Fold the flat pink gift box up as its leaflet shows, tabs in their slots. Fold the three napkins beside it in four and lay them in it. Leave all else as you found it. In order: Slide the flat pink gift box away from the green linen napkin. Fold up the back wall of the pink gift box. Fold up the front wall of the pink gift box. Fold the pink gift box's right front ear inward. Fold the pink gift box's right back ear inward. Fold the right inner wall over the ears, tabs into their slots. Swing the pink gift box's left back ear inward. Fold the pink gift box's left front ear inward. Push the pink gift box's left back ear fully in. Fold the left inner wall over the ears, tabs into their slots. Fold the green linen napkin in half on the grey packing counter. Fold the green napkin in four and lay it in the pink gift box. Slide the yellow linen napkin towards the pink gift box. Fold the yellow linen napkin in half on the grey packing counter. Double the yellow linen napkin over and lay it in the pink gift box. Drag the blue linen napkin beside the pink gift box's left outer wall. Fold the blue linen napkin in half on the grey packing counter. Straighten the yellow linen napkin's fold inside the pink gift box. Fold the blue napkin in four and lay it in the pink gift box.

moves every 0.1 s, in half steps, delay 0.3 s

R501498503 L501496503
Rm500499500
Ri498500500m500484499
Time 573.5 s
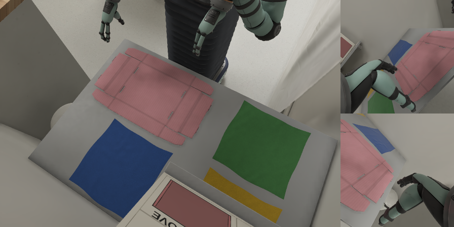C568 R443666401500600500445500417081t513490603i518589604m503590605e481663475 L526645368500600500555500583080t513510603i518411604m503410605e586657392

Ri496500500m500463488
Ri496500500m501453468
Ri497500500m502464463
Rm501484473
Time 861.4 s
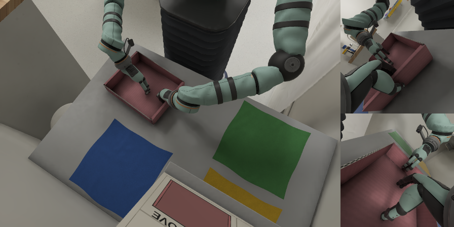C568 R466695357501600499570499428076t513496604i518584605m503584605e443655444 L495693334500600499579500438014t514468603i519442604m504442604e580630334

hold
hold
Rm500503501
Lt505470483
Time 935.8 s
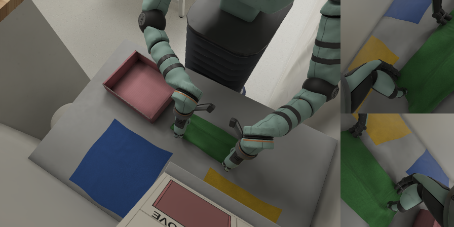C568 R510690309516594530457534416034t512517605i518566606m503562606e483638385 L550690281521594526559466573033t513482605i518436606m503437606e616652327

R502492501493478501500 L500490513497524505500
R503490499493476501500 L499490515496526507500
R504490497493474501500 L497490519496528507500e512502508
R504490497491472500500 L498490521496528507500
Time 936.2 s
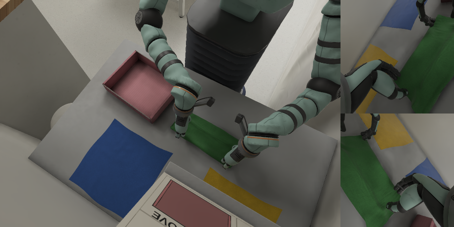C568 R510688309510596527470529409034t512516605i518563606m504563606e480638386 L550688282521596520572471563034t512484605i518437605m503437605e619651327

R505492498491472500500 L499492524496528507500
R506494496491472500500 L498492526496530507500
R504492495491472500500 L496494527496532507500
R504494495490472502500 L497496525496530507500
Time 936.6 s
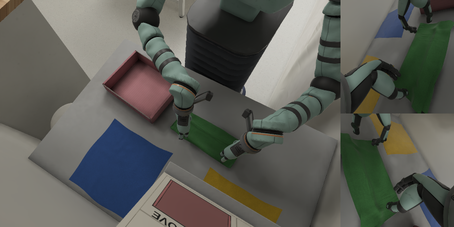C568 R511687308504597523489523403034t512516605i518563606m504563606e477637387 L550687286520597513585477547034t512484605i518438605m503437605e623651329

R507496495490470502500 L497494525496530507500
R510496494491470500500 L497494525496532507500
R509496495492470498500 L495498524498532508500
R510496494495470497500 L494498526498532508500
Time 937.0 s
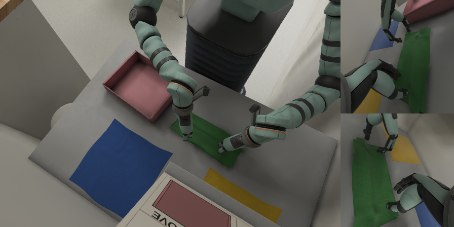C568 R512686306499599517511517402034t512516605i518563606m504563606e476637387 L549686291516599506595483526034t512484605i518438605m503437605e626651330

R511496492495472497500 L493498528501532507500e498502504
R514498489493472496500 L493498528502530505500
R516498490493472496500 L491496527502530505500
R517498488495472497500 L490496529501530507500
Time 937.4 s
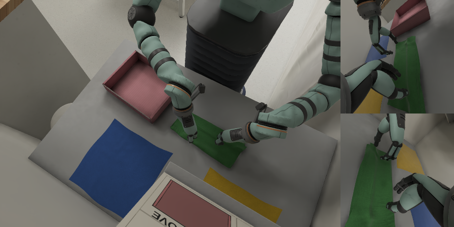C568 R514686304497599511534512407034t512516605i518563606m504563606e475635386 L548686296511599500599489501034t512484605i518438605m503437605e627651331

R520498487495472497500 L489498528501528507500
R519498489495474497500 L488500525502526505500
R519498489495476496500 L487500522502526505500
R518498491495478496500 L483500521500524504500
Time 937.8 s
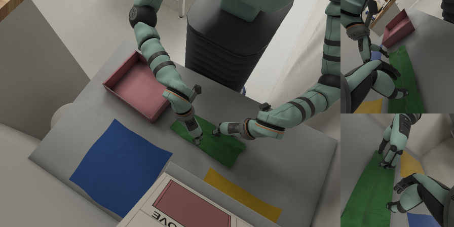C568 R518686300497600506553507416034t512516605i518563606m504563606e478633383 L546686302506600499597494478034t512484605i518438605m503437605e627651330

R518500491495480497500 L482500518500522504500
R517506493496484498500 L481504515501518503500
R519512494498488499500 L481512515502516501500
R519516494498492499500 L481518515501514503500e473512505
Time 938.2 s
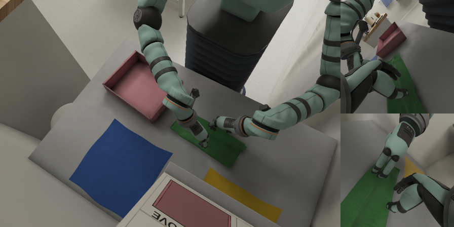C568 R522687297499600502568502427034t512516605i518563606m504563606e482632380 L542687306502600499592497460034t512484605i518438605m503437605e624651329

R516518495498494499500e523492485 L481518515501512503500e476514508
R510510498498496499500e512490488 L490510511
hold
hold
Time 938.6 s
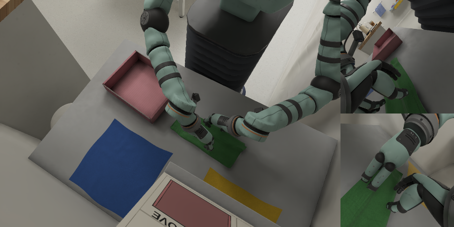C568 R527690295500600501574501433034t512516605i518563606m504563606e488631377 L538690309500600500586500449034t512484605i518438605m503437605e619653330

hold
hold
R498506499 L496506498
R496514498 L495514496
R497514501e511494492 L496514498
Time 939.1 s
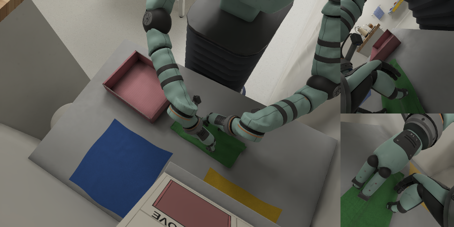C568 R527692295500600500575500434034t512516605i518563606m504563606e489631376 L537691310500600500585500448034t512484605i518438605m503437605e619653330

R499510502e508492493 L499512502
R499506502e507494495 L499508502
R500504504e506496496 L499506502
R500502504e504498497
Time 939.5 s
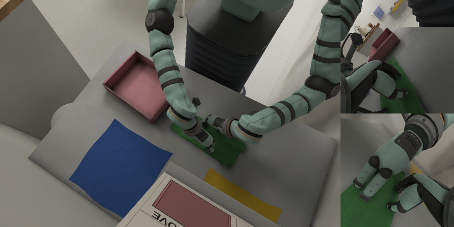C568 R527695294500600500575500434034t512516605i518563606m504563606e491630375 L537695309500600500585500448034t512484605i518438605m503437605e618654331

hold
Ri500500499
Rt501500500 Li500499500
Rt501503500i500497500m500499500 Lt500497500i500502500
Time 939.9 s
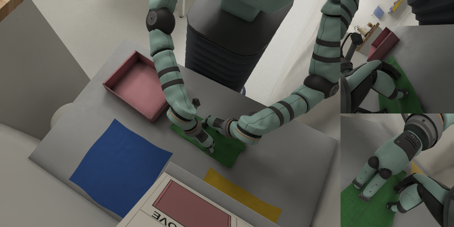C568 R527696294500600500575500434034t512516605i517562606m504563605e491629375 L537696309500600500585500448034t512484605i518438605m503437605e617654331

Rt501510498i500493499m500497499 Lt501490498i499506499m500503499
Rt502516497i500489498m500495499 Lt501484497i499510498m500505499
Rt502516496i500490498m500495499 Lt501484496i500510498m500506499
Rt501511497i500492498m500496499 Lt501488497i500508498m500505499
Ri500494499m500496500 Li500506499m500504499
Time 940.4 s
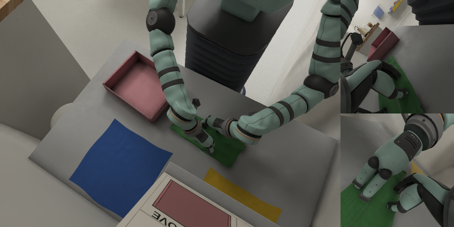C568 R527696294500600500575500434026t513521604i517558605m504561605e491629375 L537696309500600500585500448027t513480604i518441605m503439605e617654331

Rt500504499i500495499 Lt500495499i500505499m500503500
Rt500504499i500496499m500497500 Lt500496499i500504499m500503500
Rt500505499i500496499m500497500 Lt500496499i500504499m500503500
Ri500496499 Lt501496499i500504499m500503500
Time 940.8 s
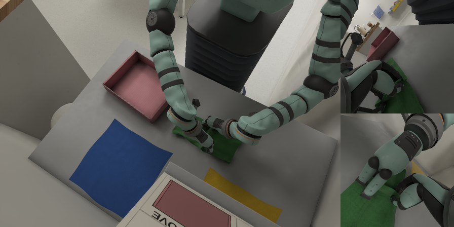C568 R527696294500600500575500434006t514533601i518550603m504554603e491629375 L537696309500600500585500448006t514466601i517450603m503445603e617654331

Rt500505499i500495499m500498500 Lt501496499i500505499m500503500
Rt500505499m500498500 Lt501495499
Rt500506498i499495499m500498500 Li499505499m500502500
Ri499494499m500497500 Lt501494498i499506498m500502499
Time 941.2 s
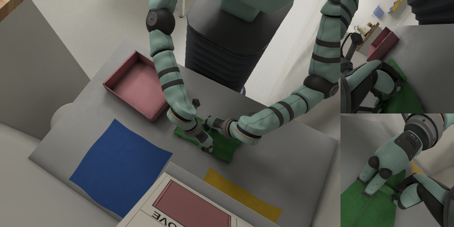C568 R527696294500600500575500434002t514535601i518548603m504551603e491629375 L537696309500600500585500448001t513464601i518452603m503449604e617654331

Rt501507498 Lm500503499
Ri500493498 Lt501493498i500507498
Rt501508497m500497499 Lm500502500
Rt501509497i500492497
Rm500497499 Lt501492497i500508497m500503499
Rm500497499
hold
Rm500496499 Lt501491497
hold
R498494504 L501494503
R498486504t501509496 L501486503
R501478503e484488497 L498480504
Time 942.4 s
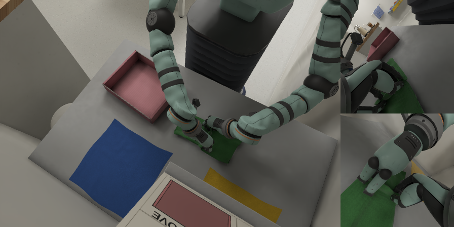C568 R527696294500600500575500434000t514535602i518547604m504549604e491629375 L537696309500600500585500448000t513464602i518453604m503452604e617654331

R498474504e480484495 L498474504m501503499
R498472504i499491497e481486497 L501472503
R500468504e483488498 L501470503
R500466504t500510496e485488499 L498466504i499509497
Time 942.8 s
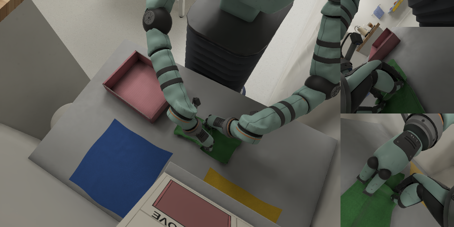C568 R527693294500600500575500434000t514535602i518547604m504548604e488627374 L537692309500600500585500448000t514464602i518452604m503452604e618653330

R498466504e483488498 L498466504
R497464505e483486498 L498466504
R497462505 L498462504t501490496m500503499
R499462506 L497460505
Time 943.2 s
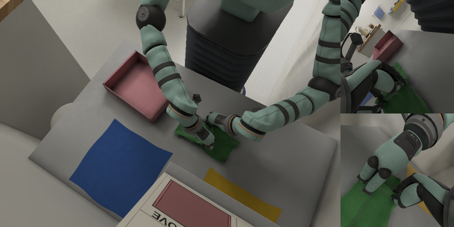C568 R527686294500600500575500434000t513535602i517547605m504548604e483625374 L537686309500600500585500448000t514464603i518453605m504452604e619651327

R496462507 L496462507
R496458507 L496460507
R494458508 L494458508
R492460512 L493460510e492490485
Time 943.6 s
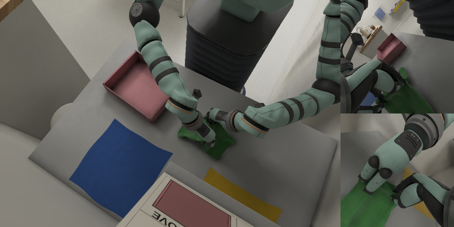C568 R526678295500600500575500433000t513535602i517547605m504548604e479621374 L536678310500600500585500448000t514464603i518453605m504452604e620648323

R491460513 L491460513
R490462515 L488462514
R488466514 L488468514
R488472516 L488472514
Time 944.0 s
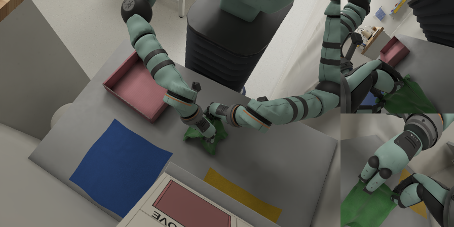C568 R525670296500600500575500433000t513535602i517547605m504548604e473618375 L535669311500600500585500448000t514464603i518453605m504453604e619645320

R488476516 L488474516
R485478517 L484478519
R481480520e480502514 L484480519
R481482520 L483484521
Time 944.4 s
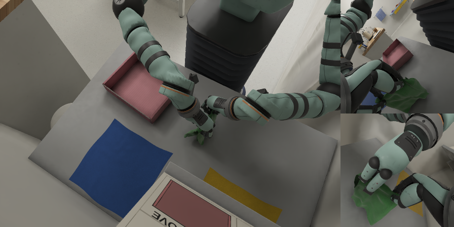C568 R522664299500600500575500433000t513535602i517547605m504548604e468615377 L532663314500600500585500448000t514464603i518453605m504453604e617643317

R481486520 L481486520
R483488521 L482486518
R486490520 L484488519e479504501
R488492514 L488492514
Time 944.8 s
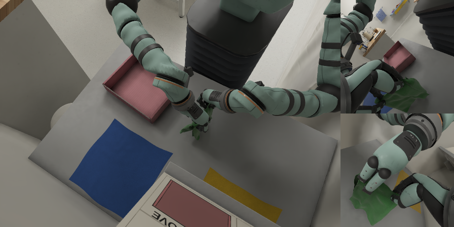C568 R518660303500600500575500433000t513535602i517547605m504548604e463615380 L528660318500600500585500448000t514464603i518453605m504453604e613642315

hold
L500496504
hold
hold
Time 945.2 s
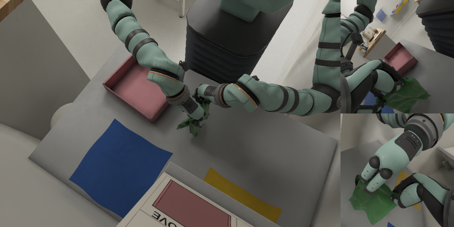C568 R516659306500600500575500433000t513535602i517547605m504548604e460614382 L526659320500600500585500448000t514464603i518453605m504453604e610642315

hold
hold
hold
hold
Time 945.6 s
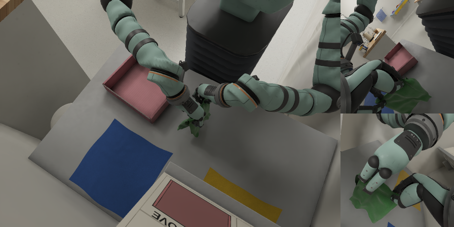C568 R516659306500600500575500433000t513535602i517547605m504548604e460614382 L526659320500600500585500448000t514464603i518453605m504453604e611642315

hold
hold
hold
R492496507 L492498507500502500500
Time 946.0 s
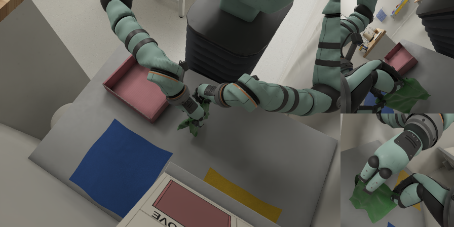C568 R516659306500600500575500433000t513535602i517547605m504548604e460614382 L526659320500600500585500448000t514464603i518453605m504453604e611642315

R482498514 L483498512
R479498516 L480498514
R479498516 L479498516500502500500
R476498517500502500500 L476498517
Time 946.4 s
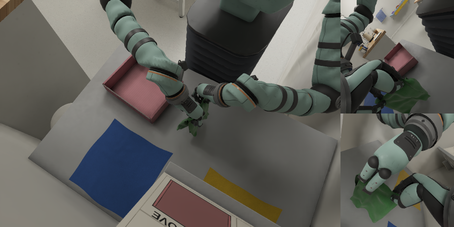C568 R514659307500600500575500433000t513535602i517547605m504548604e459614384 L524659321500600500585500447000t514464603i518453605m504453604e609642315

R476498517 L476498517500502500500
R475498519 L475498519
R475498519 L474498521499504502500
R472500520500502500500 L474500521e469506509
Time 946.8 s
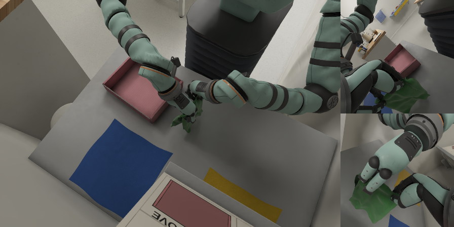C568 R509659310500600500574500433000t513535602i517547605m504548604e455615388 L519660324500600500584500446000t514464603i518453605m504453604e604642315

R472500522 L472500520500502500500e468506511
R471500523 L472500522500502500500e467502508
R469502523 L471500523500504500500e467502508
R469502523500502500500 L468500524
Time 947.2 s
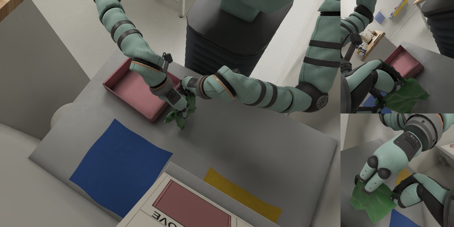C568 R503660314500600500573500432000t513535602i517547605m504548604e451615393 L513660328500600500583500444000t514464603i518453605m504453604e597643317

R469500523 L469500523499502502500
R466502524 L468502524499502502500
R467502526 L467504526
R466502528 L469502527
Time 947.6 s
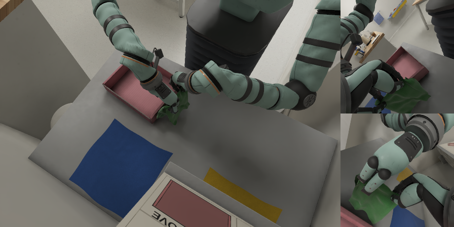C568 R495661319500600500573500431000t513535602i517547605m504548604e446615399 L505661333500600500582500442000t514464603i518453605m504453604e590644318

R466504528 L469504527
R468506529 L468506529
R468508529 L468506529
R468508529 L468506529
